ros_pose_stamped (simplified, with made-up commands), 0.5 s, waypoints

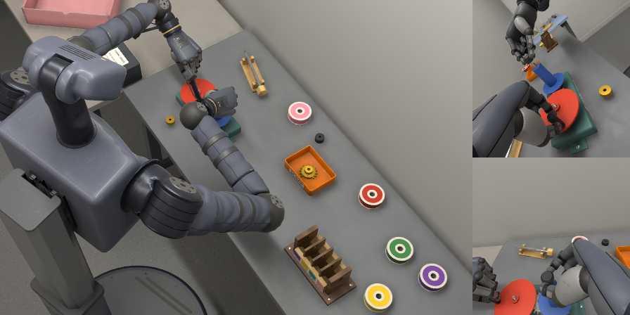R 542 46 169, 39 58 -71, 83 -55 0, 9, tips 16 29 124, 15 61 126, 7 45 62, -10 42 56, -22 41 51. L 584 193 92, -5 -24 -97, 24 94 -24, 3, tips 16 -34 124, 16 -59 126, 7 -45 63, -10 -43 56, -22 -42 51. Base. Camera -386 -749 1732, 43 33 -84, 62 -79 0
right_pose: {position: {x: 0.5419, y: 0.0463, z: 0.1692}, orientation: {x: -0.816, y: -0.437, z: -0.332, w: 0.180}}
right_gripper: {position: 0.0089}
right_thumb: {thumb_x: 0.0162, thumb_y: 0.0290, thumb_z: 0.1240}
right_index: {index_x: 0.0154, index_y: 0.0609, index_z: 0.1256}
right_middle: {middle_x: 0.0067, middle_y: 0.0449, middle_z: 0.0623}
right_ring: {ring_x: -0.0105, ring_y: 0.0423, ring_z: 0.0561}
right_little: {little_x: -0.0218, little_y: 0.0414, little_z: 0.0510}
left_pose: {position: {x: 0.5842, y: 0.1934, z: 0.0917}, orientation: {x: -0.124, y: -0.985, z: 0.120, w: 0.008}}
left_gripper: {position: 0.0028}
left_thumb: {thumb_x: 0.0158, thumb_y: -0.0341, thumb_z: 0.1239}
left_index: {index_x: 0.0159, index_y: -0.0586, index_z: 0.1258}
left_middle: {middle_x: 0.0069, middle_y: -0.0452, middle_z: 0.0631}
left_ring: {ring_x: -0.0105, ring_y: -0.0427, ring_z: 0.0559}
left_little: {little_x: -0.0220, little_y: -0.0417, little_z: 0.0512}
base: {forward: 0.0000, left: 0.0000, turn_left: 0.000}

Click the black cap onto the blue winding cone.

right_pose: {position: {x: 0.5411, y: 0.0457, z: 0.1684}, orientation: {x: -0.816, y: -0.437, z: -0.334, w: 0.179}}
right_gripper: {position: 0.0000}
right_thumb: {thumb_x: 0.0175, thumb_y: 0.0539, thumb_z: 0.1151}
right_index: {index_x: 0.0206, index_y: 0.0357, index_z: 0.1147}
right_middle: {middle_x: 0.0067, middle_y: 0.0450, middle_z: 0.0623}
right_ring: {ring_x: -0.0107, ring_y: 0.0426, ring_z: 0.0558}
right_little: {little_x: -0.0214, little_y: 0.0414, little_z: 0.0509}
left_pose: {position: {x: 0.5839, y: 0.1934, z: 0.0929}, orientation: {x: -0.124, y: -0.985, z: 0.121, w: 0.008}}
left_gripper: {position: 0.0000}
left_thumb: {thumb_x: 0.0168, thumb_y: -0.0461, thumb_z: 0.1199}
left_index: {index_x: 0.0179, index_y: -0.0446, index_z: 0.1208}
left_ring: {ring_x: -0.0098, ring_y: -0.0423, ring_z: 0.0563}
left_little: {little_x: -0.0215, little_y: -0.0413, little_z: 0.0515}
